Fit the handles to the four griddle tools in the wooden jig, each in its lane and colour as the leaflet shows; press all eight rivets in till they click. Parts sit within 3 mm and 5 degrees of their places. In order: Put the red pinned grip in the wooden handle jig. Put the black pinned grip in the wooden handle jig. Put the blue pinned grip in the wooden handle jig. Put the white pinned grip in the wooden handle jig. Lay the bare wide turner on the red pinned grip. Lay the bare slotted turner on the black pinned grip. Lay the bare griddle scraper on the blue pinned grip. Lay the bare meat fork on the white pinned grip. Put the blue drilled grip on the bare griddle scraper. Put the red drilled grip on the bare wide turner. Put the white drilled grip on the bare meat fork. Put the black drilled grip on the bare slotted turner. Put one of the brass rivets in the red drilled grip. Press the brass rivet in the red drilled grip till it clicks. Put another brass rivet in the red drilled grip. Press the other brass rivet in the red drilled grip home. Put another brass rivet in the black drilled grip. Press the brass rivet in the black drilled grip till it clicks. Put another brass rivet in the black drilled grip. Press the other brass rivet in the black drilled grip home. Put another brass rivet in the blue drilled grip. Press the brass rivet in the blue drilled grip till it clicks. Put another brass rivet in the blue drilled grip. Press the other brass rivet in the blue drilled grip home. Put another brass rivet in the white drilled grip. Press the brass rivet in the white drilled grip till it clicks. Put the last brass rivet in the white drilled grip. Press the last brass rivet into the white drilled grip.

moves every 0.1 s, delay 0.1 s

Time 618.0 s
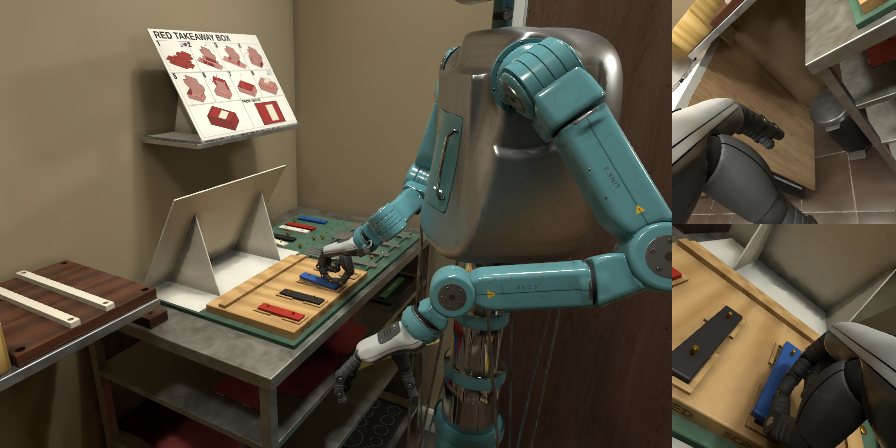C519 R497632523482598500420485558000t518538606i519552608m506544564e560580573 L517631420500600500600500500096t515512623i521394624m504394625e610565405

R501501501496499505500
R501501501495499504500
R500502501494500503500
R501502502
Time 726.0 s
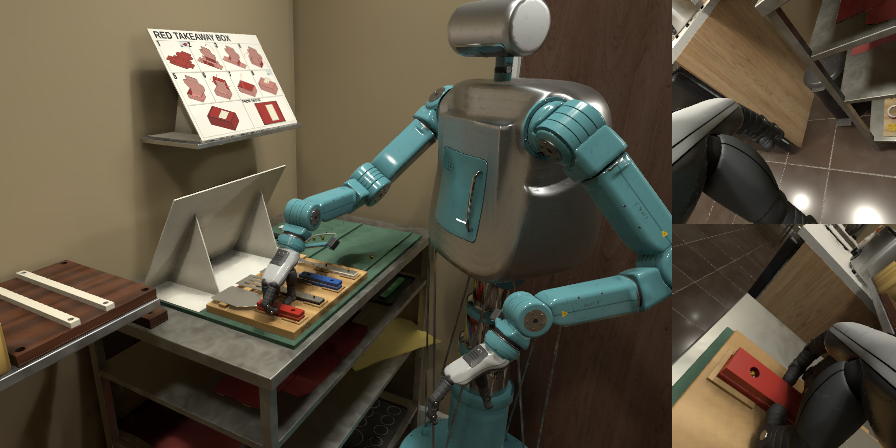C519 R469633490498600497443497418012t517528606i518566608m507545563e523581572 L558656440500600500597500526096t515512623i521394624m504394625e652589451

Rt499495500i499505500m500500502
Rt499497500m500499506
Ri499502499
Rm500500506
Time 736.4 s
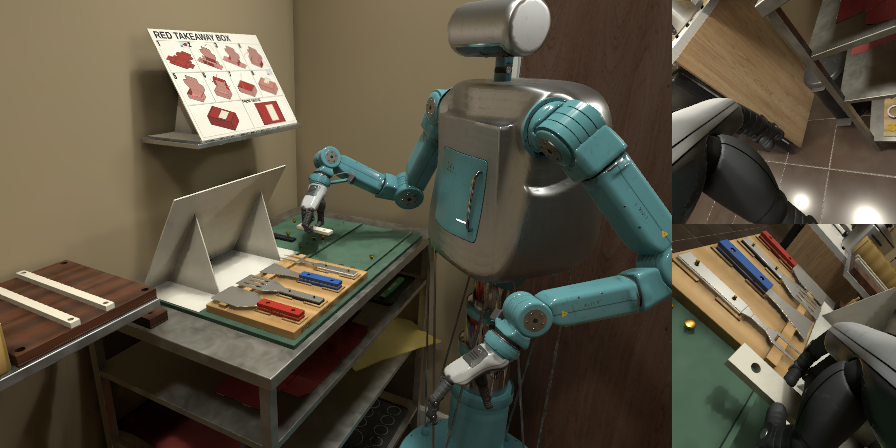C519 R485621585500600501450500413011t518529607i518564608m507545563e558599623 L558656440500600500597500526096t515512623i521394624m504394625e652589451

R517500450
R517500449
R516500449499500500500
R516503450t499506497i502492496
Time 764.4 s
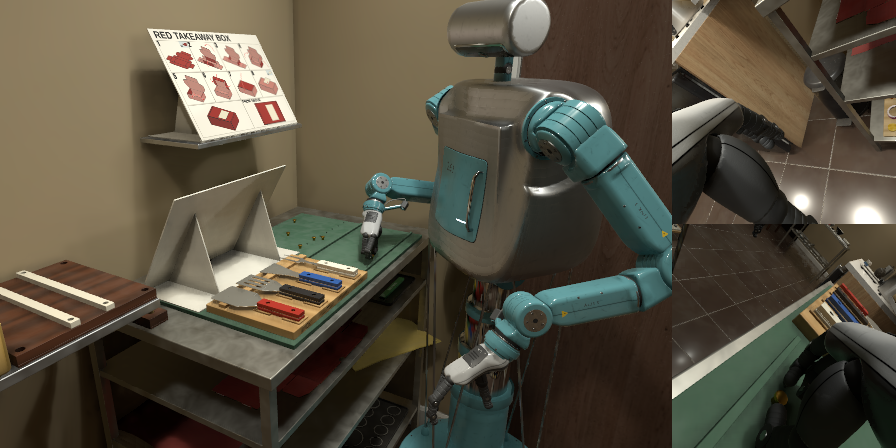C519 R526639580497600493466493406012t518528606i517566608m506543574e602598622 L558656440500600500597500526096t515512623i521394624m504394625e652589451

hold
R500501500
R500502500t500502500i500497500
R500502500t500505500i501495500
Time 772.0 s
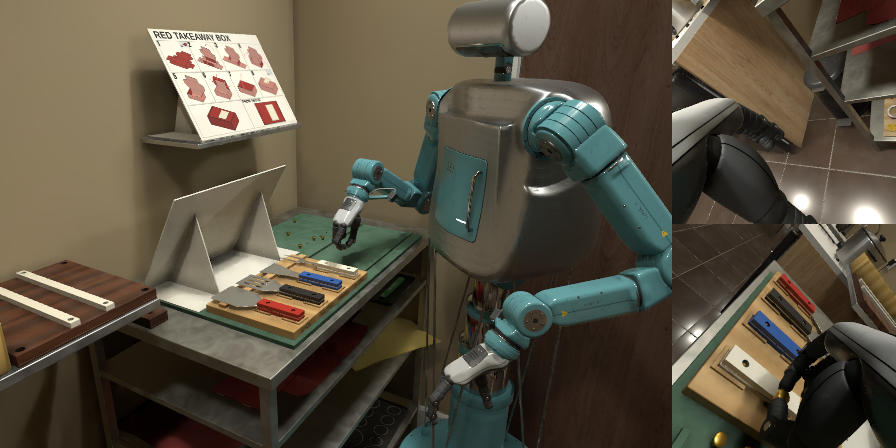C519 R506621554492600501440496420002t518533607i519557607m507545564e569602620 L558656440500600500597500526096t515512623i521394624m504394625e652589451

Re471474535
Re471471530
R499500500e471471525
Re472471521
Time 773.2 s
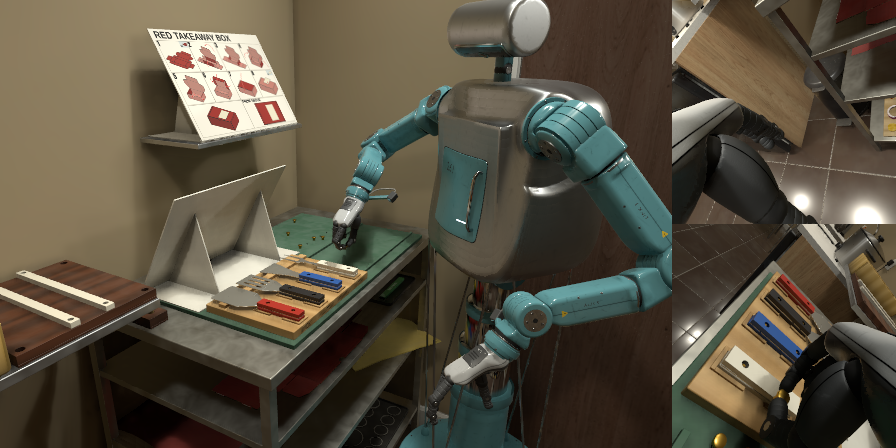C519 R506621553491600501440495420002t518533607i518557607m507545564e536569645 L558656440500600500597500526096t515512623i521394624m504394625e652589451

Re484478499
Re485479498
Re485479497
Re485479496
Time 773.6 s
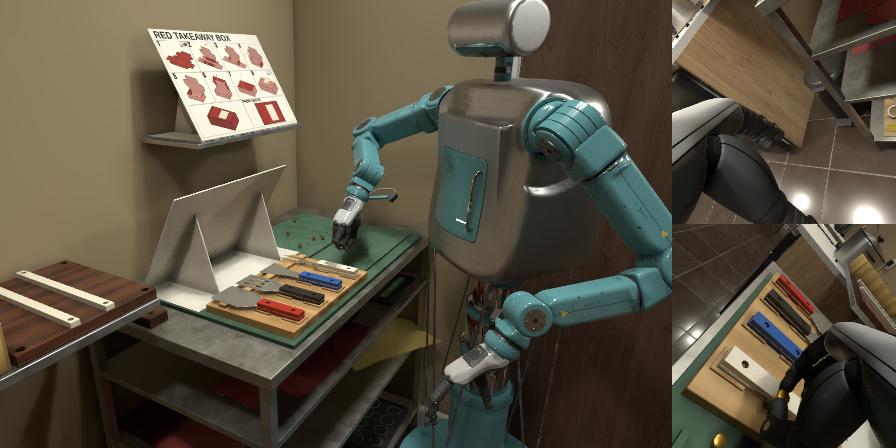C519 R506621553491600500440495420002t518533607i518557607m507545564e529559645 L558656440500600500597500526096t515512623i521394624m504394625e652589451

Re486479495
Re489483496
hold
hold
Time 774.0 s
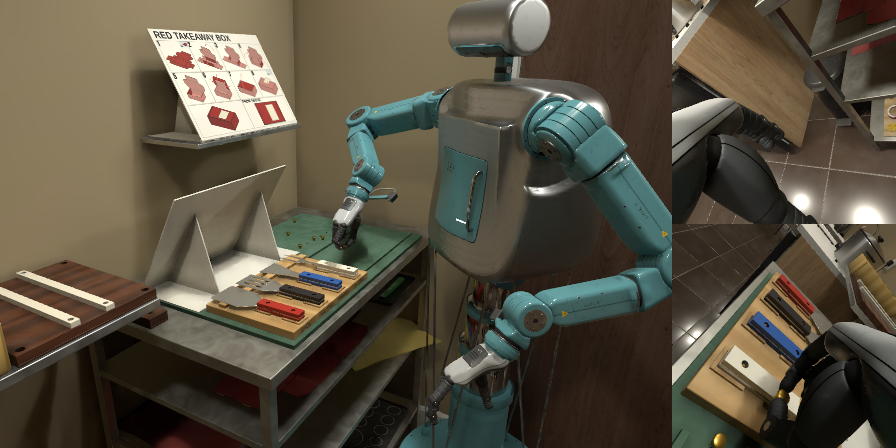C519 R506621553491600500440495420002t518533607i518557607m507545564e523551643 L558656440500600500597500526096t515512623i521394624m504394625e652589451

hold
R487500482502507501500
R473500465503514502500e469513455
R467500456503516503500e467513445
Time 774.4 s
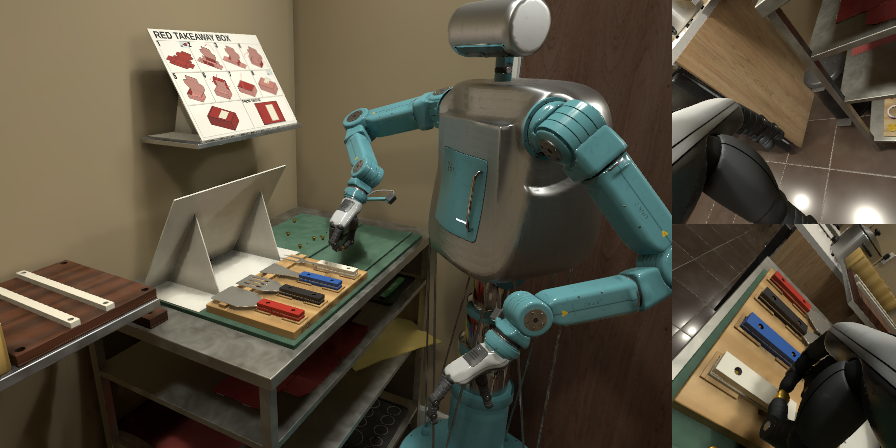C519 R502621549491600502435496424002t518533607i518557607m507545564e520552639 L559656440500600500597500526096t515512623i521394624m504394625e652589451

R466499456504516503500
R468500458504516503500t500504498
R468500458503517504500
R468500457503517504500
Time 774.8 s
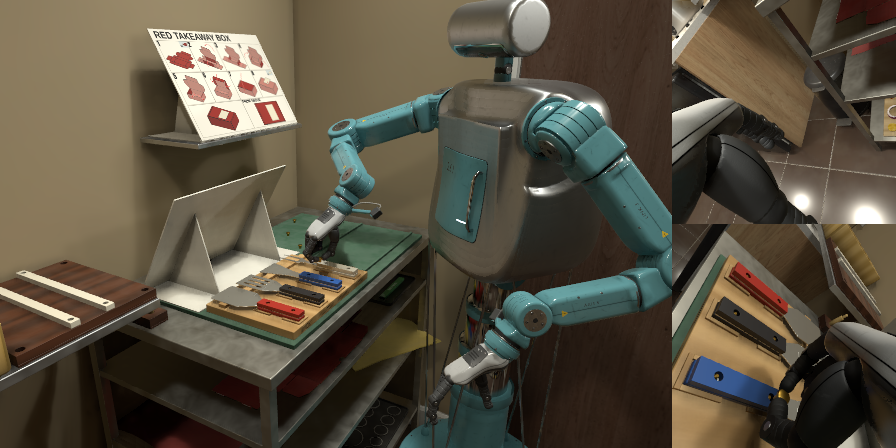C519 R488621531488599510419497442002t518533607i518557607m507545564e509557615 L558656440500600500597500526096t515512623i521394624m504394625e652589451

R468500457503516503500e494504438
R467500457503516503500e499501436
R467501458503516504500e505501435
R470504460503515504500
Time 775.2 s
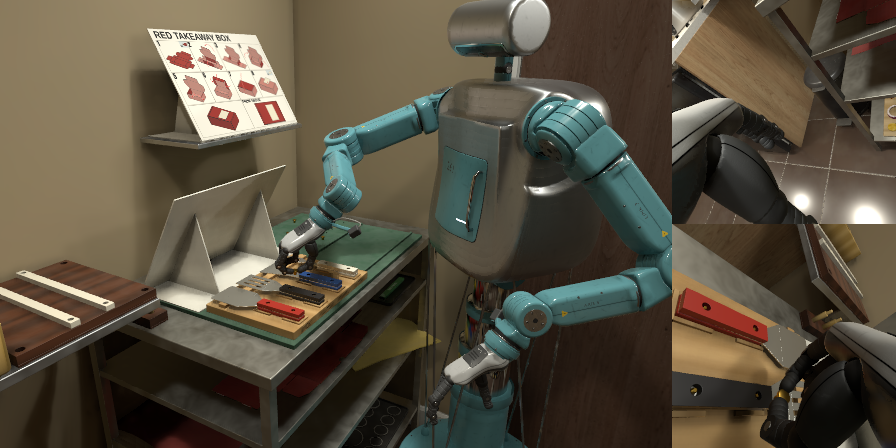C519 R474621512488598518407496463002t518534606i518557607m507545564e506559588 L558656440500600500597500526096t515512623i521394624m504394625e652589451

R472507463503513503500
R477511470502509502500
R483514478501505502500
R490511488500502501500
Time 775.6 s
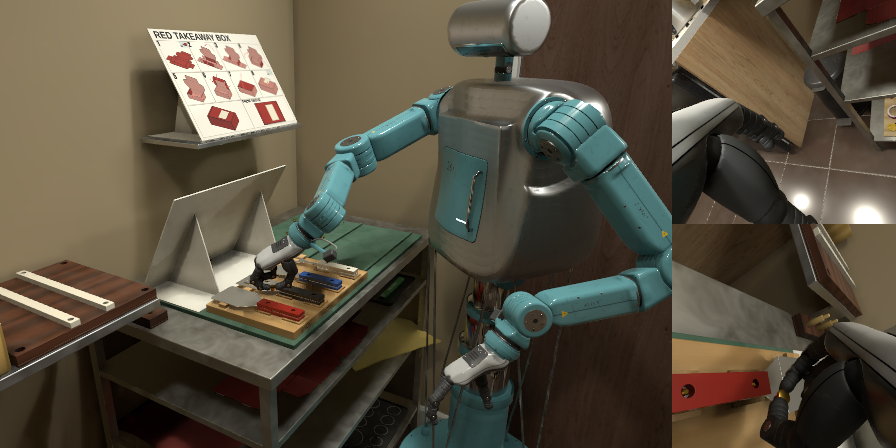C519 R463625498489596524402494479002t518534606i518557607m507545564e513560562 L558656440500600500597500526096t515512623i521394624m504394625e652589451

R495505496
R498502500
hold
R500501500500500501500
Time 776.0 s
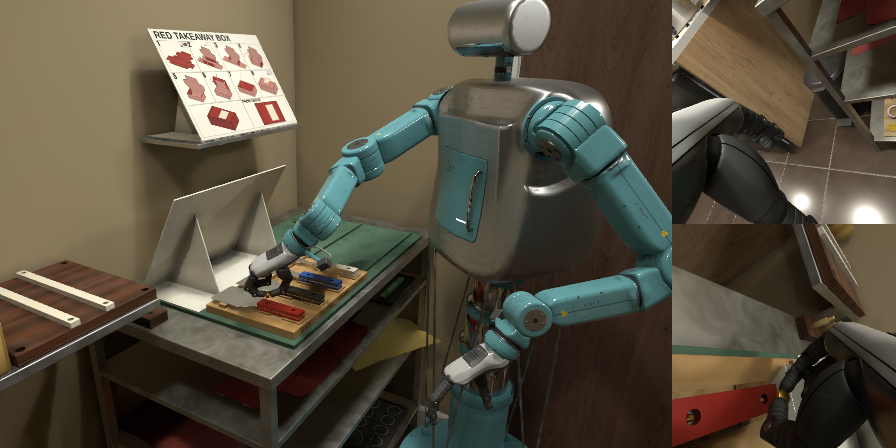C519 R461627496489596524402494480002t518534606i518557607m507545564e517561555 L558656440500600500597500526096t515512623i521394624m504394625e652589451

hold
R500501499500500500500
R500505498501501497500
R500507497502501495500
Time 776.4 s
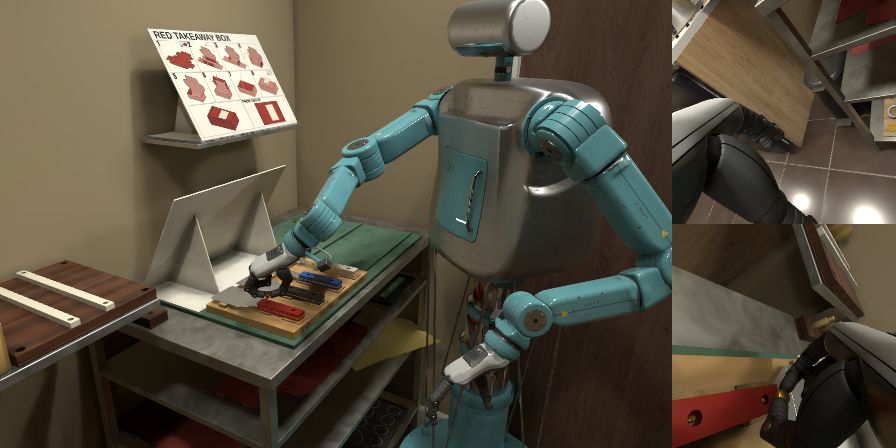C519 R461627496488596524402493480002t518534606i518557607m507545564e518561555 L558656440500600500597500526096t515512623i521394624m504394625e652589451

R500505498
hold
hold
R500501501501501500500
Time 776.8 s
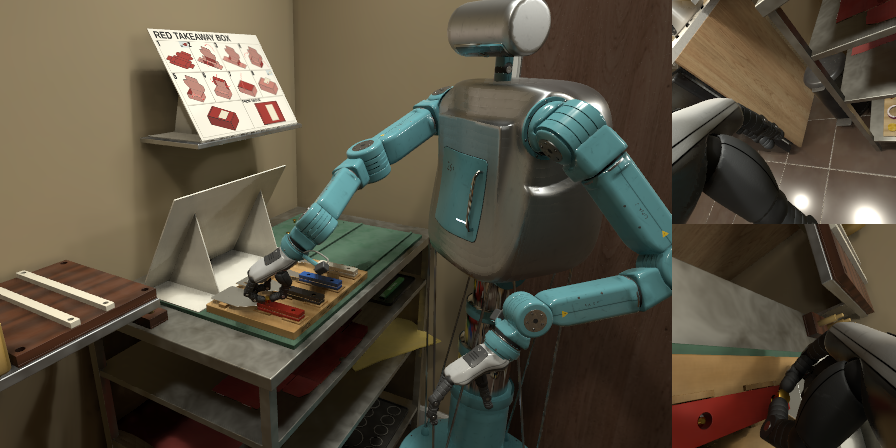C519 R461629495493596526402498481002t518534606i518557607m507545564e521561550 L558656440500600500597500526096t515512623i521394624m504394625e652589451

R500502501501501499500
R501502500
hold
R500501499
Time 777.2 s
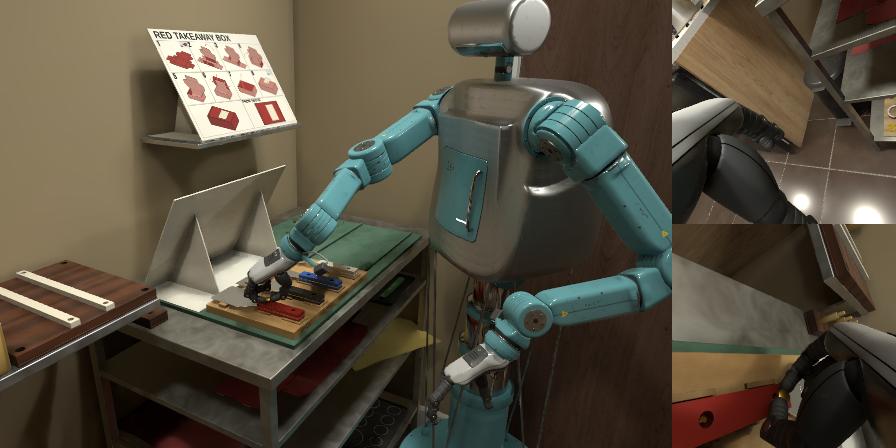C519 R462630495494596527402499482002t518534606i518557607m507545564e521561549 L558656440500600500597500526096t515512623i521394624m504394625e652589451

hold
R500501499496500499500
R500501500491500499500
R499500502487500498500
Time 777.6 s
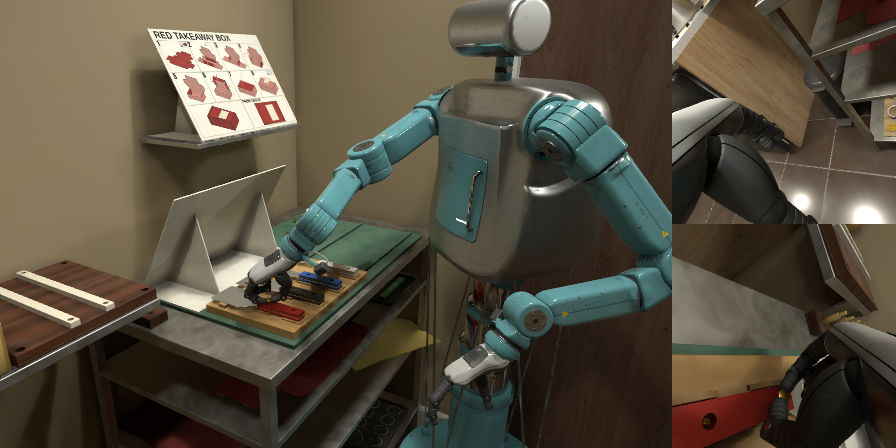C519 R462630495495597523402499482002t518534606i518557607m507545564e521561550 L558656440500600500597500526096t515512623i521394624m504394625e652589451

R500500503486500497500
R500501503488500498500
R500501501490500498500
R500501501
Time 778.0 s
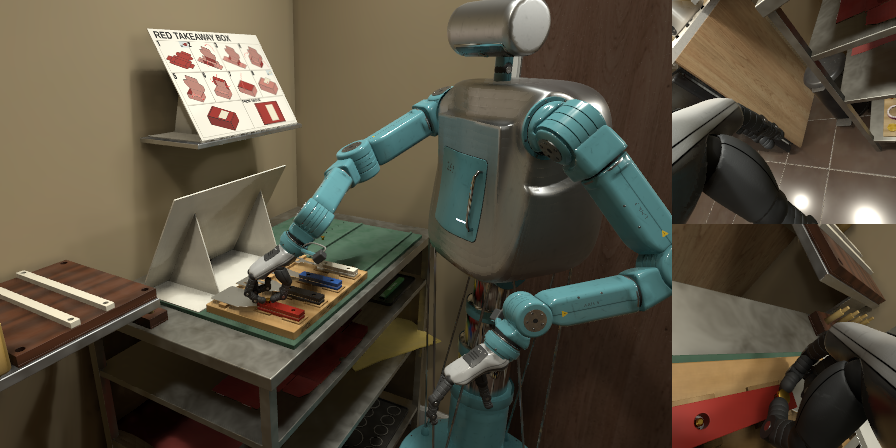C519 R462630495497600507402498482002t518534606i518557607m507545564e515564562 L558656440500600500597500526096t515512623i521394624m504394625e652589451

hold
hold
hold
Rt500502499i500499499
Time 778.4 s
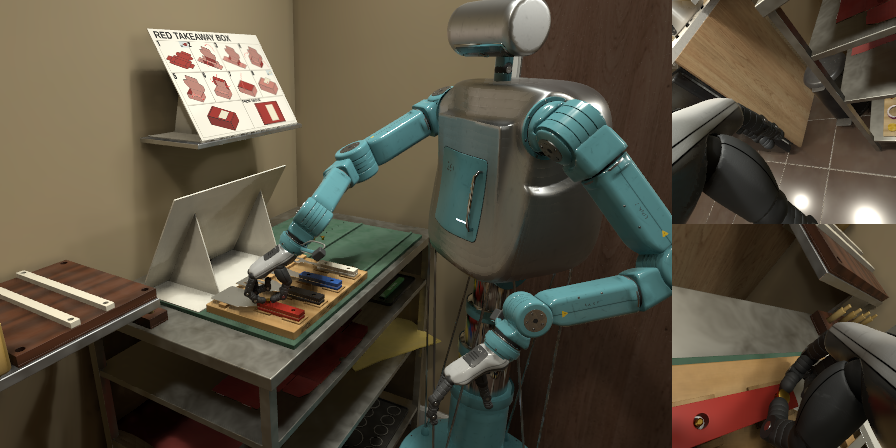C519 R462631495499600502402499482002t518534606i518557607m507545564e514565565 L558656440500600500597500526096t515512623i521394624m504394625e652589451

Rt500500499i500499500
Rt500499500i500501500
Rt500498500i500502500
Rt500497501i500502500
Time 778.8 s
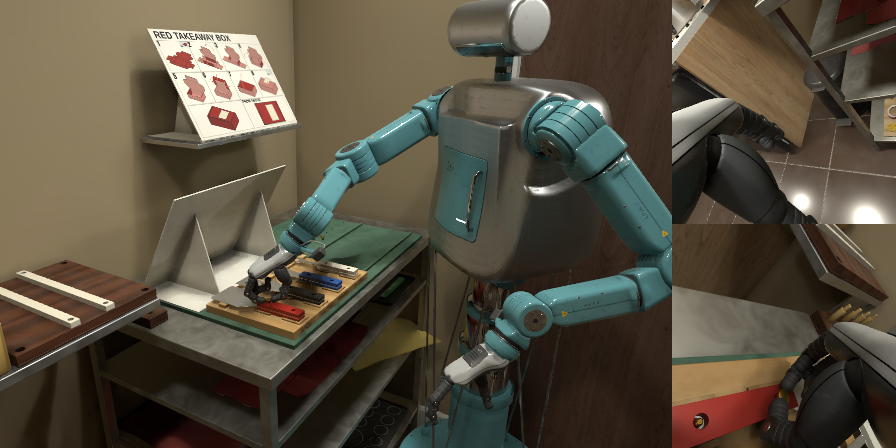C519 R462631495499600502402499482004t518533606i518558608m507545564e514565565 L558656440500600500597500526096t515512623i521394624m504394625e652589451

Rt500497500i500503500
Rt500496500i499505500m500499504
Rt499497500i499505500m500500506
Rt499499500m500500506
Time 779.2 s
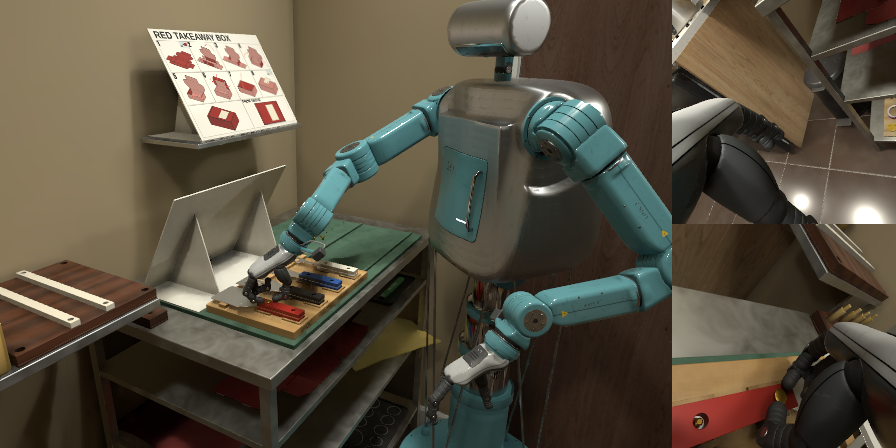C519 R462631495499600502402499482009t518529606i518563608m507544566e514565565 L558656440500600500597500526096t515512623i521394624m504394625e652589451

Rm499500506
hold
hold
R500493500499500499500m500500502e495494504
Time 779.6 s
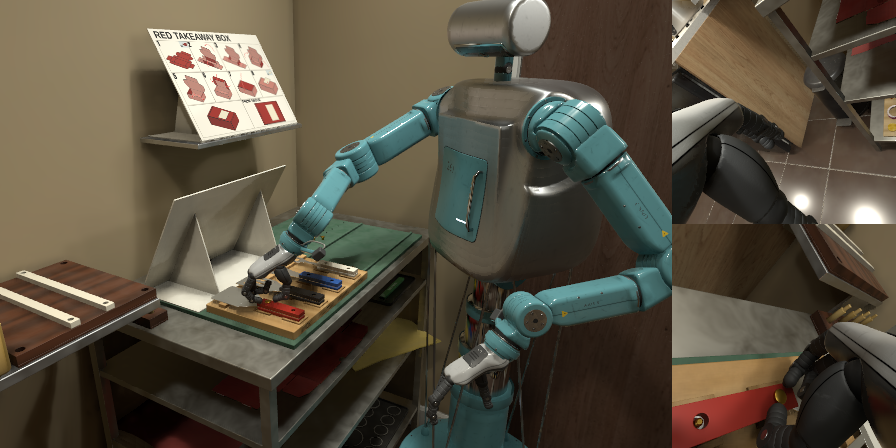C519 R462631495499600502402499482011t517528606i517565608m506544573e514565565 L558656440500600500597500526096t515512623i521394624m504394625e652589451

R499487500498500499500t500503500i500497500
R499490500498500499500t500505500i500495500
Ri501495500
Ri501495500
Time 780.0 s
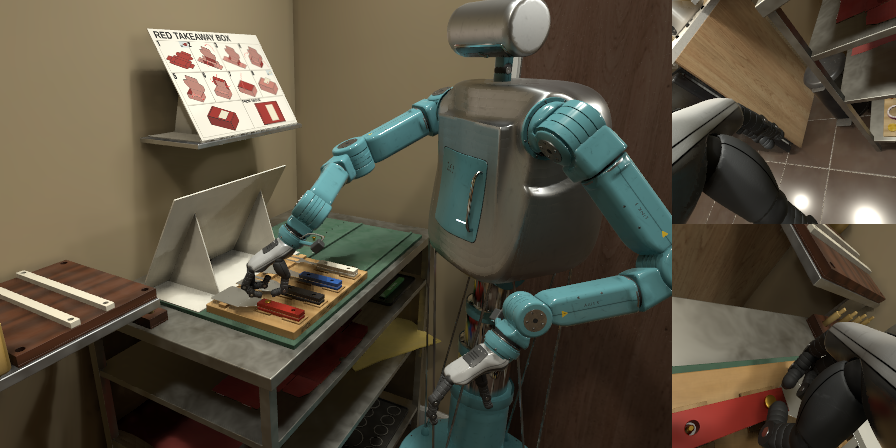C519 R461627495500600500402500482006t517532607i518562608m506544574e512563567 L558656440500600500597500526096t515512623i521394624m504394625e652589451

Ri501495500
Rt500501500i500495500
Rt500502500i500495500
Rt500503500i500495500
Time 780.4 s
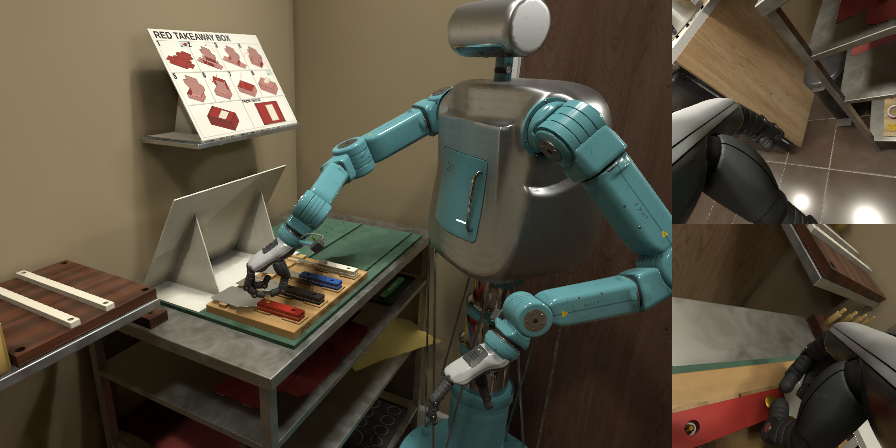C519 R461627495500600500402500482002t517534607i519557608m506544574e512563567 L558656440500600500597500526096t515512623i521394624m504394625e652589451

Rt501503500i501495500
Rt500504500
hold
R501504501t500504500
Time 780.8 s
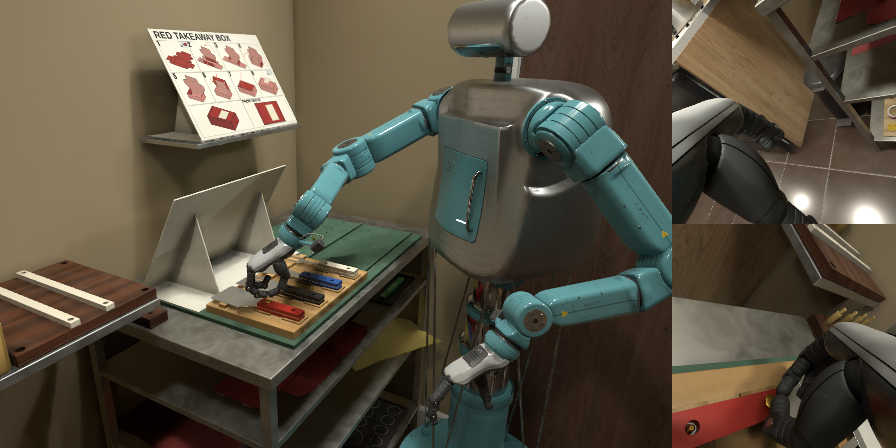C519 R461627495500600500402500482000t518538607i519552608m506544574e512563567 L558656440500600500597500526096t515512623i521394624m504394625e652589451

R502508501t500504500
R501509501t500505499
R500507500t500502498i500497498m500500499
R500506500t501504497i501495497m500500497
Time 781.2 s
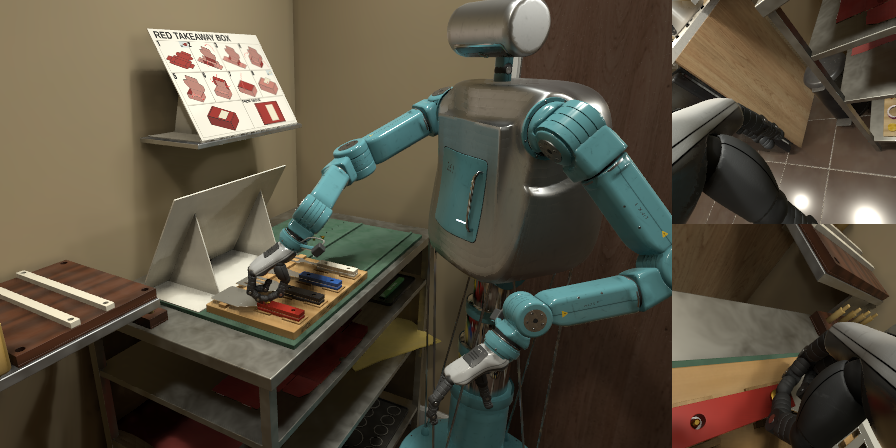C519 R462629495500600500402500482000t517541607i519552608m506544574e513564566 L558656440500600500597500526096t515512623i521394624m504394625e652589451

R500507500t502509494i502490494
R501507500t503514491i503487491m500500497
Ri502487492m500500497
Rm500500497
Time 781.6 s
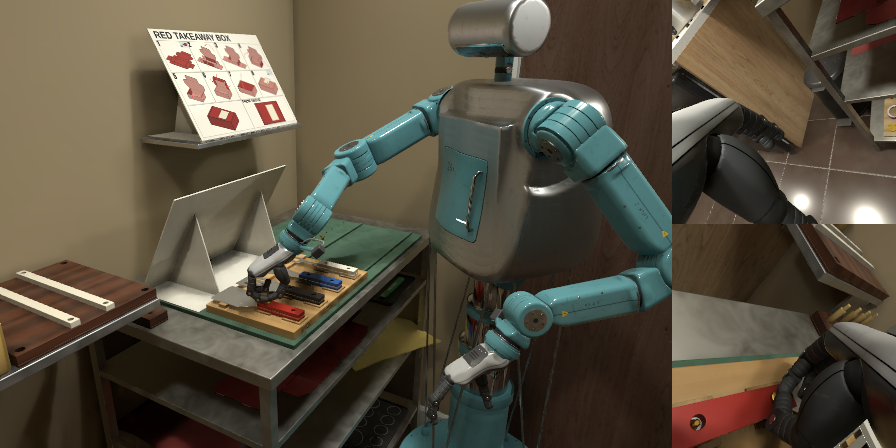C519 R462630495499600499402499482000t517541605i519551607m506544571e513564566 L559656440500600500597500526096t515512623i521394624m504394625e652589451

Rt502513492m500500497
Rm500500497
Rm500500497
Rm500500497
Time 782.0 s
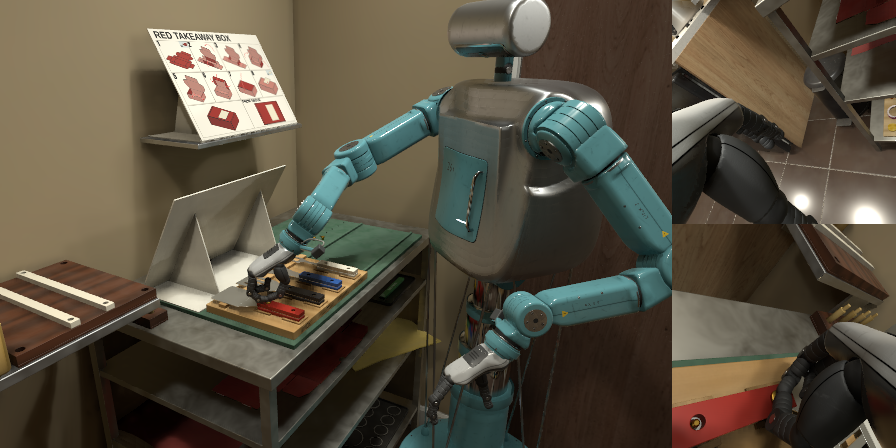C519 R462630495499600499402499482000t517541605i520550607m506544567e513564566 L559656440500600500597500526096t515512623i521394624m504394625e652589451

Rm500500497e505509499
Re510517499
Rm500501498e513521498
Re514521496
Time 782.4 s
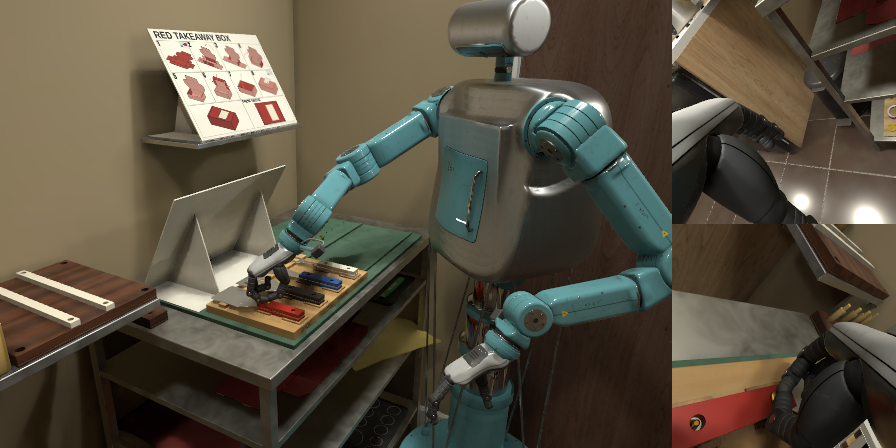C519 R462630495500600499402499482000t517541605i520550607m506544564e514567566 L559656440500600500597500526096t515512623i521394624m504394625e652589451

Re515520495
Re516518493
Re517517492
Re517516491
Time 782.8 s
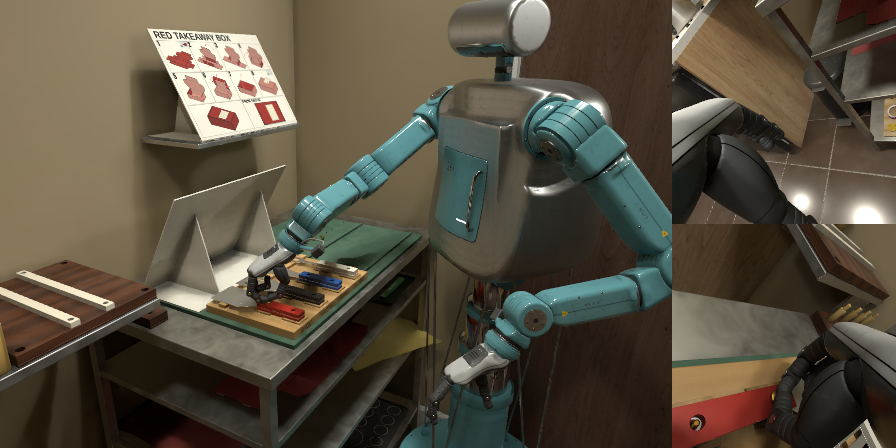C519 R462630495500600499402500482000t517541606i520550607m506545563e520575565 L559656440500600500597500526096t515512623i521394624m504394625e652589451

Re518515490
Re518513488
Re518510487
Re515507489
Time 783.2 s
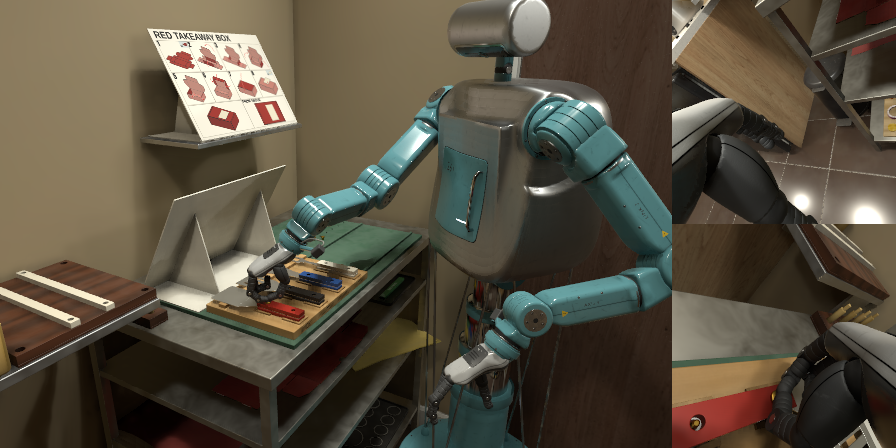C519 R462630495500600499402499482000t517541606i520550607m506545563e527580561 L558656440500600500597500526096t515512623i521394624m504394625e652589451

hold
hold
R502493504e496502507
R504482511i502488492e490503518
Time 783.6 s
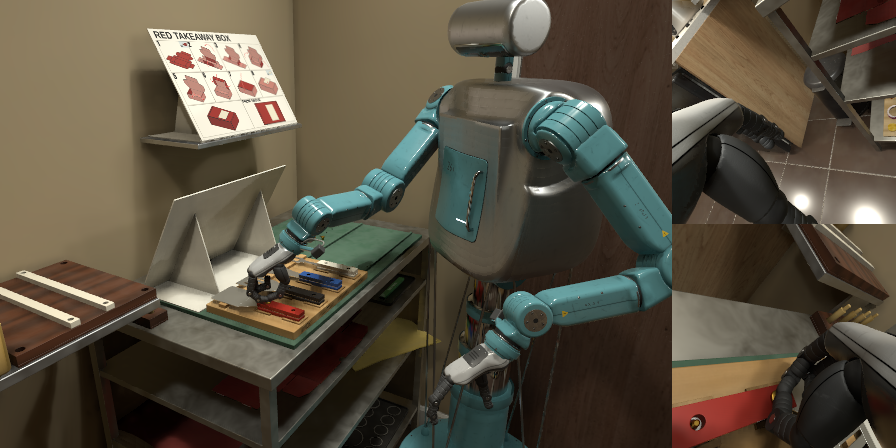C519 R462630495499600499402499482000t517541606i520550607m506545563e530582558 L559656440500600500597500526096t515512623i521394624m504394625e652589451

R505476525t502507495i501495495m500499502e486506536
R509480539500500501500t500496499i499507499m500500506e486509550
R511489548t500488502i498516501m500499510e494513555
R512497552t500487503i498515502m500499509e503515552
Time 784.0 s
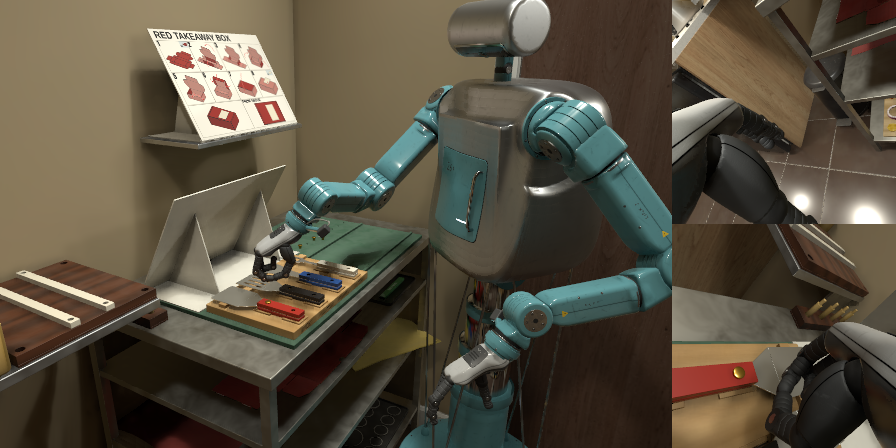C519 R465621508498600500402498482000t518540605i520553606m506544567e526585572 L558656440500600500597500526096t515512623i521394624m504394625e652589451

R513500553500500500500i498510501m500500502e510516549
R512500553t500496500m500500502e515515547
R511500553t500498499
R512500553501500501500
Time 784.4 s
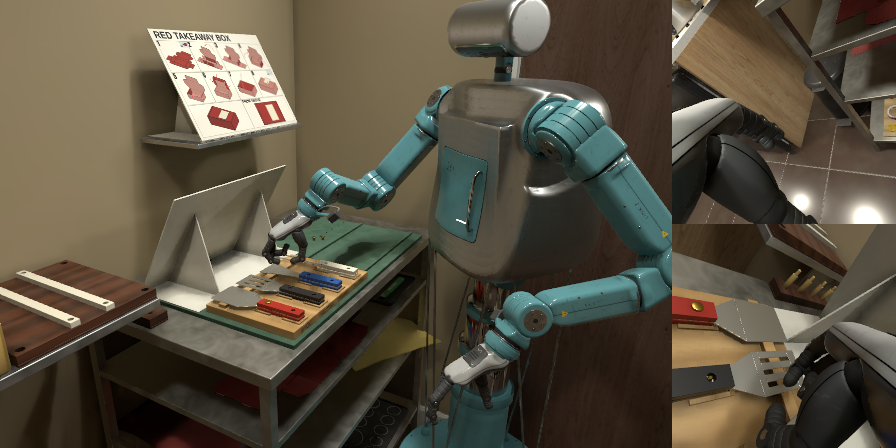C519 R470621530497600499402497482012t517528607i517566607m506544573e529592594 L558656440500600500597500526096t515512623i521394624m504394625e652589451

R512500553
R512500553
R512500552500500500500
R512501552500500501500
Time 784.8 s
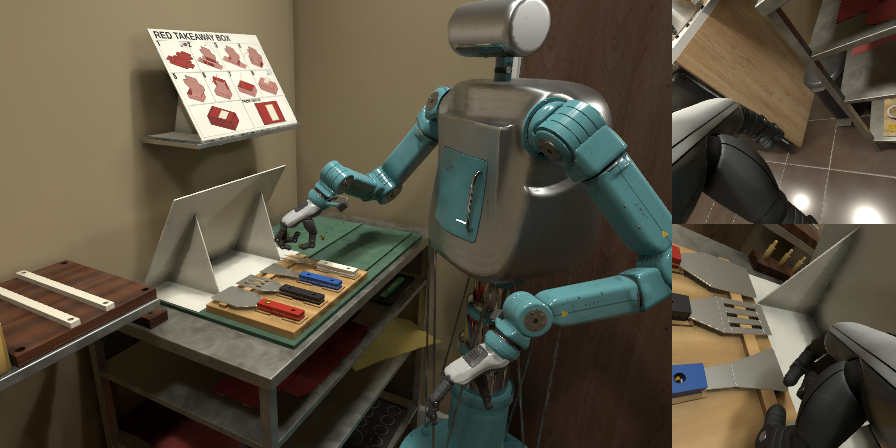C519 R474621550496600500402496482013t518527607i517566607m506543574e537593615 L558656440500600500597500526096t515512623i521394624m504394625e652589451

R512501552
R511500552e524477550
R511500552500500501500e524471550
R510500552
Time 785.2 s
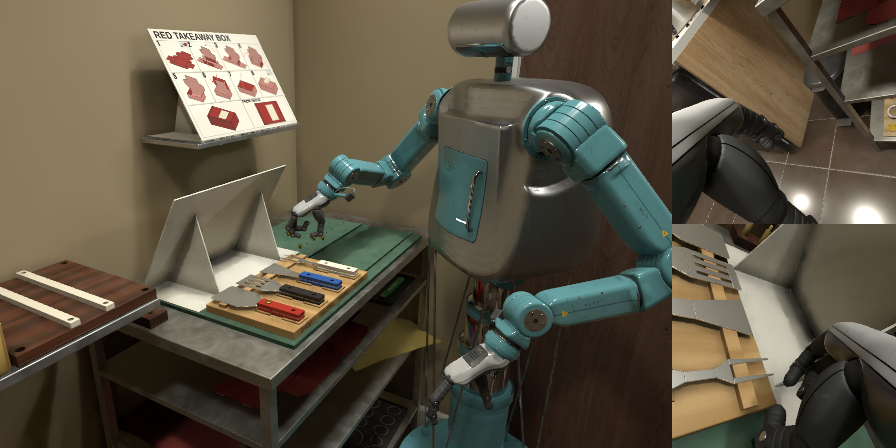C519 R479621575495600499402495482013t518527607i517566607m506543574e547587636 L558656440500600500597500526096t515512623i521394624m504394625e652589451

R501501550
R490502547500500501500
R482515538
R480528527
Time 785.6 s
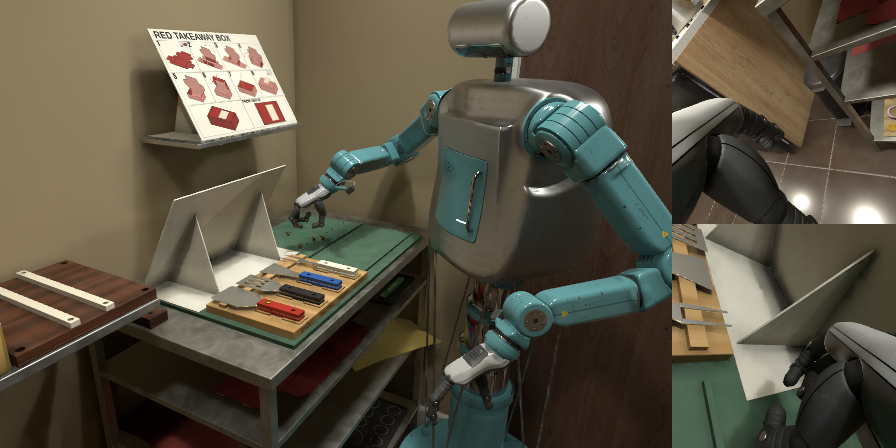C519 R478622596493600499402493482013t518527607i517566607m506543574e556572653 L558656440500600500597500526096t515512623i521394624m504394625e652589451

R484532517
R491526509
R497515504500500501500
hold
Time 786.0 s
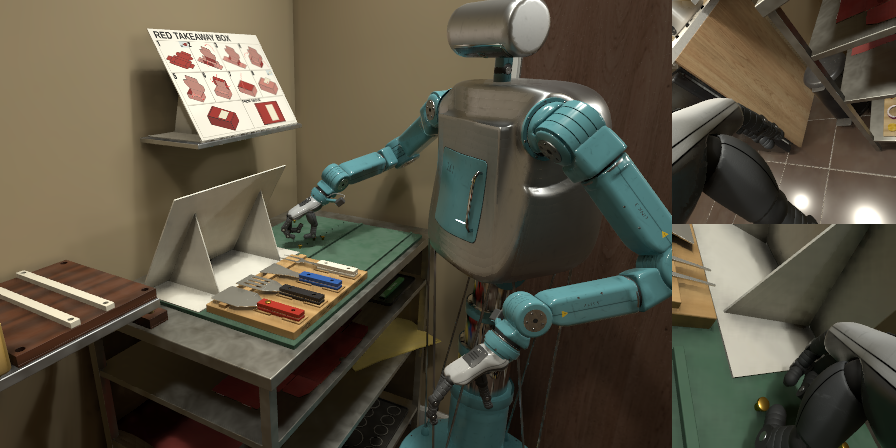C519 R472633602493600499402493482013t518527607i517566607m506543574e556574652 L558656440500600500597500526096t515512623i521394624m504394625e652589451

R500501500
hold
R500501500
R500505498
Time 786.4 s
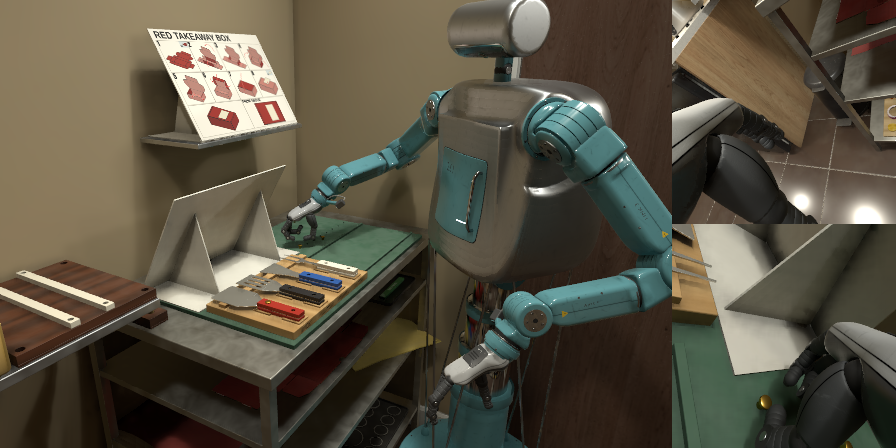C519 R472635603492600499402492482013t518527607i517566607m506543574e556575652 L558656440500600500597500526096t515512623i521394624m504394625e652589451

R501509497
R500511497
R500510498
R500506500
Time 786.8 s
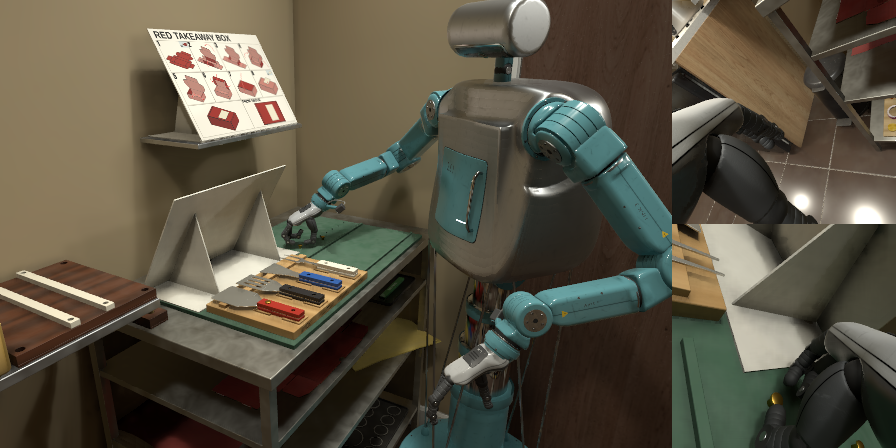C519 R472638601493600499402492482013t518527607i517566607m506543574e557577650 L558656440500600500597500526096t515512623i521394624m504394625e652589451

hold
hold
hold
R500500499
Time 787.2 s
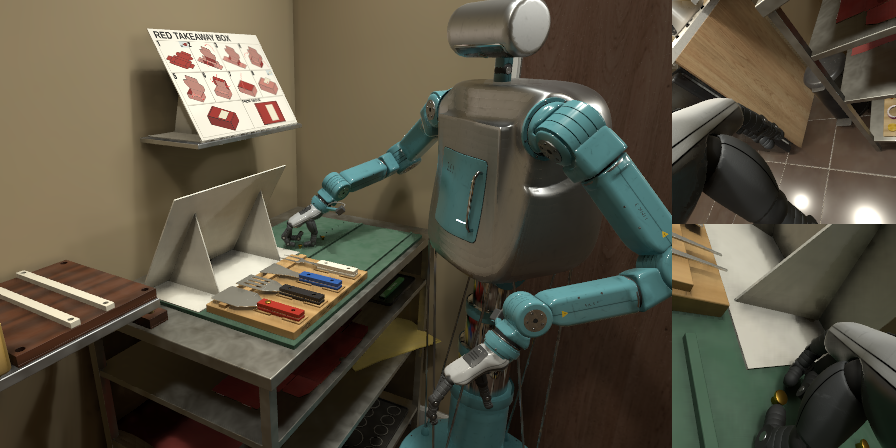C519 R472639602492600499402492482013t518527607i517566607m506543574e557578650 L558656440500600500597500526096t515512623i521394624m504394625e652589451

R500501499t500503500i500498501
Rt500505500i500495501
R500501500i501495500
Ri501494500
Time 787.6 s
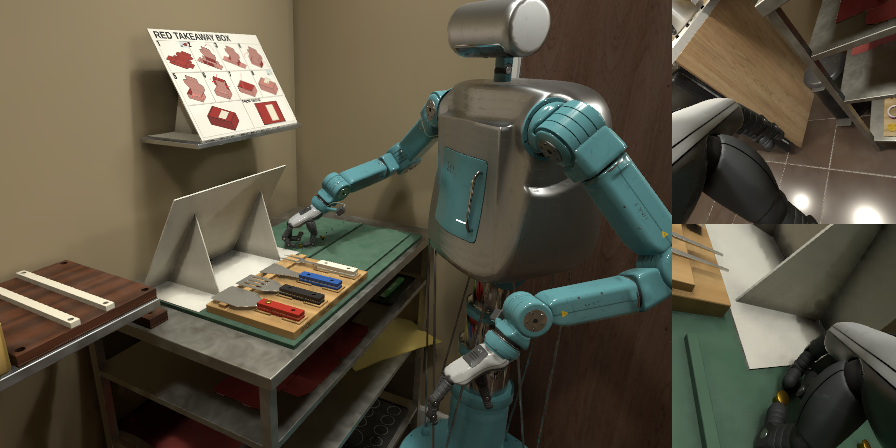C519 R472640601492600499402492482008t518530607i518564608m506543574e557578650 L558656440500600500597500526096t515512623i521394624m504394625e652589451

Rt500502500i501494500
Ri500495500
Rt500502500i500494500
Rt500499499i500498499
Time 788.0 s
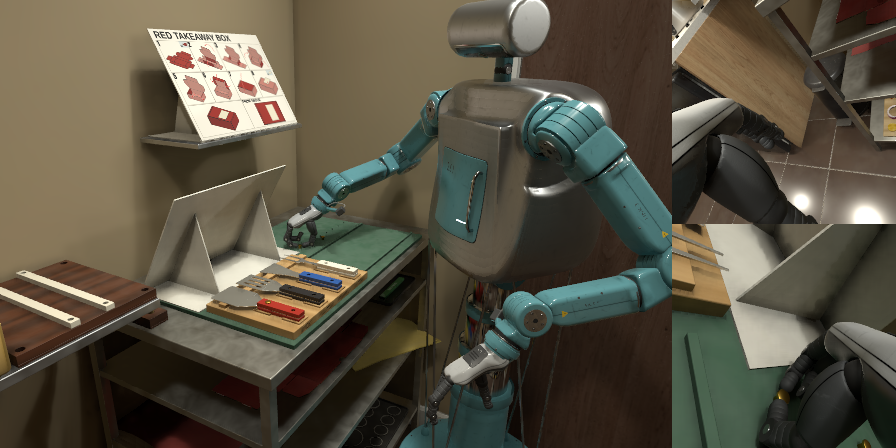C519 R472640601492600499402492482003t518532607i518558609m506543574e557578650 L558656440500600500597500526096t515512623i521394624m504394625e652589451

Rt501502498i501497498m500500498
Ri501497497m500500497
Rt501505498i501496498m500500497
Rt500503499m500500497
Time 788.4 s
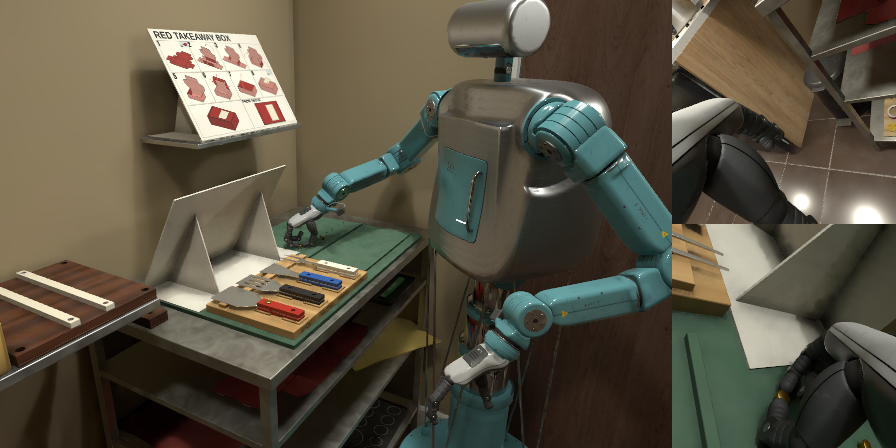C519 R472640601492600499402492482002t518533606i519557608m506543572e557578650 L558656440500600500597500526096t515512623i521394624m504394625e652589451

Rm500500497
Rt499501500i500497499m500500497
Rm500500497
Ri500498499m500500499
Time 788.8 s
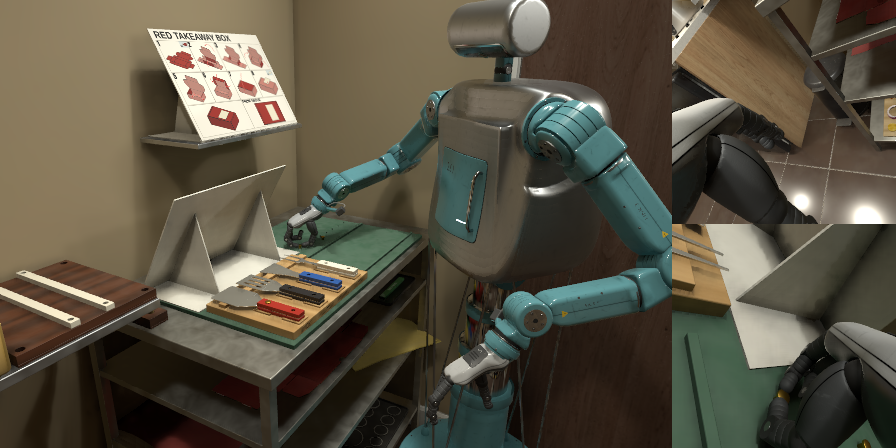C519 R472640601492600499402492482002t518533607i519557608m506544568e557578650 L558656440500600500597500526096t515512623i521394624m504394625e652589451

Rt500500499i500499499m500500501
Ri501500500
Rt500499500i500501500
Rt500498500i500502500
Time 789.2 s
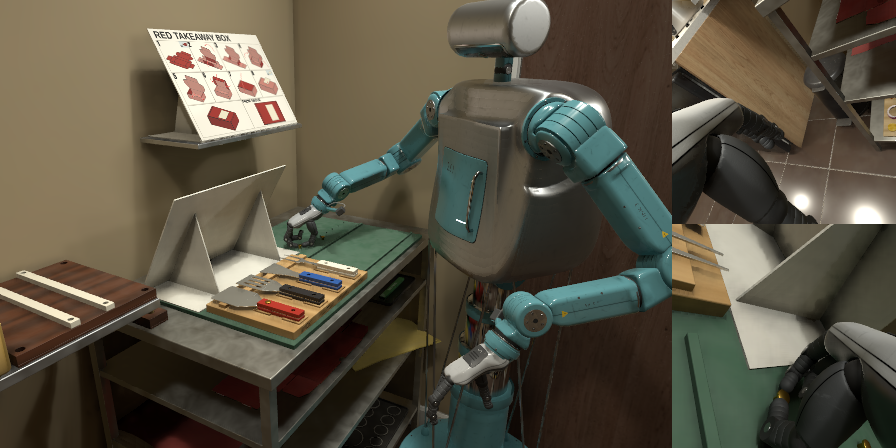C519 R472640601492600499402492482002t518533606i518558608m506543568e557578650 L558656440500600500597500526096t515512623i521394624m504394625e652589451

Rt501497500i500503499
Rt500494501i499506499m500500501
Rt500496500m500500503
Rt499500500m500500504
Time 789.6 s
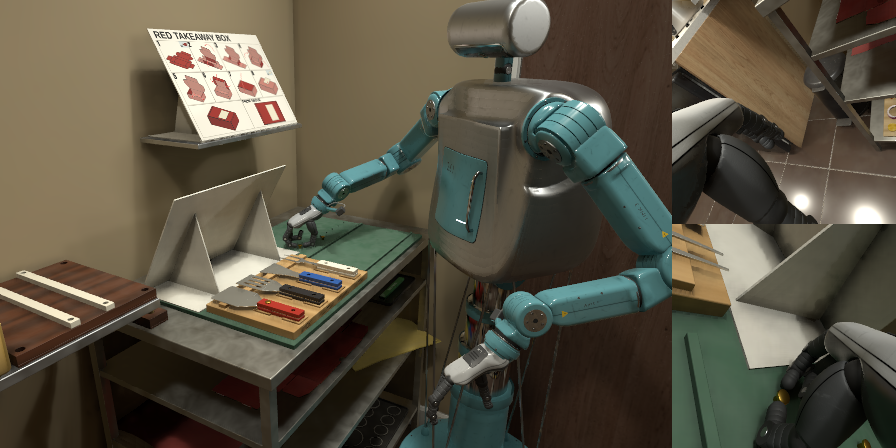C519 R472640601492600499402492482010t518528607i518562608m506543569e557578650 L558656440500600500597500526096t515512623i521394624m504394625e652589451

Rm500500504
hold
R500497500m500500502
R500496500
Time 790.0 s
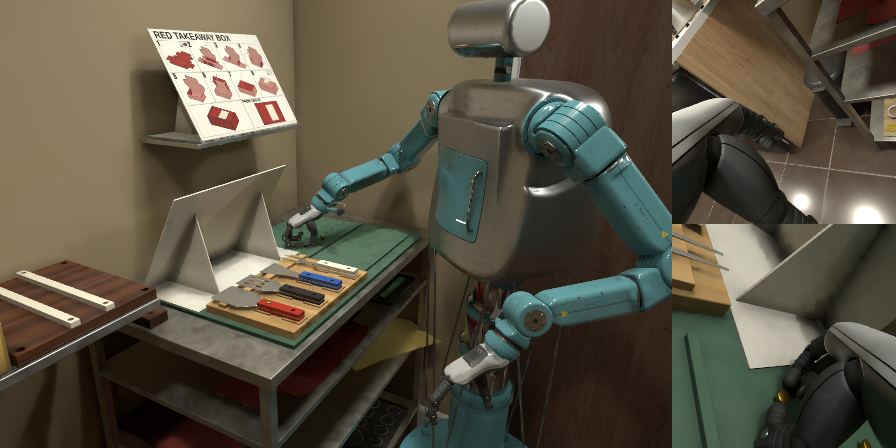C519 R472640601492600499402492482010t517529606i518565608m506543573e557578650 L558656440500600500597500526096t515512623i521394624m504394625e652589451

R500499500
R500503500
R500504500
hold
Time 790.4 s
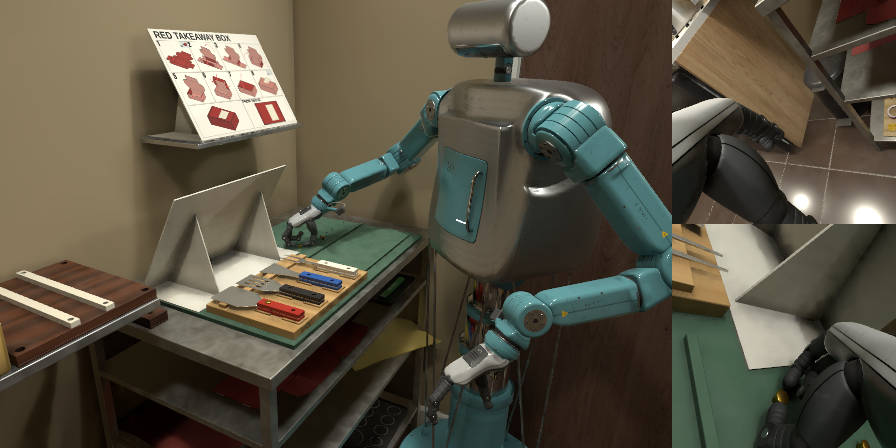C519 R472640601492600499402492482010t517529606i518565608m506543574e557578650 L558656440500600500597500526096t515512623i521394624m504394625e652589451

R500501500
Rt500502500i500497500
Rt500505500i500495500
hold
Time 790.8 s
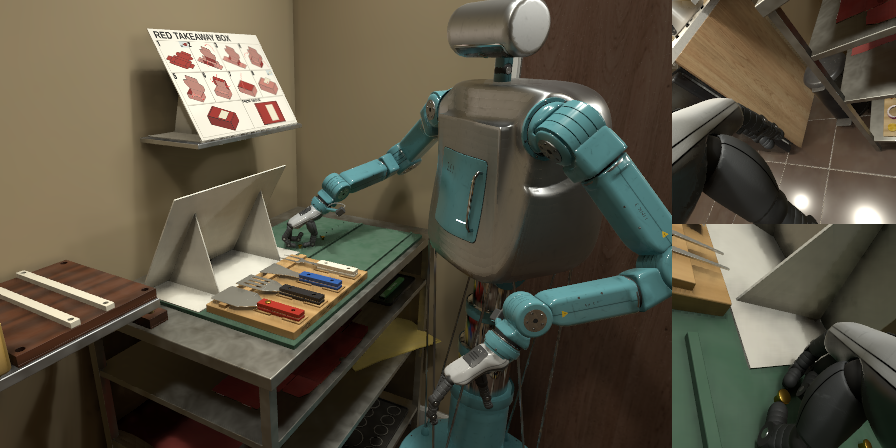C519 R472640601492600499402492482008t517530606i518564608m506543574e557578649 L558656440500600500597500526096t515512623i521394624m504394625e652589451

Ri501495500
Rt500497500i500495500
Ri500495500
Rt500500499i500499499
